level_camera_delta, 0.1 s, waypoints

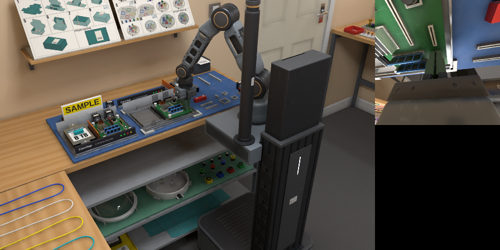R -30 898 1668, 0 100 0, 84 0 54, 2. Base. Camera 1810, -1 52 85, 100 2 0

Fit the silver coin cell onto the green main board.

R500499500500499500514 B500500499
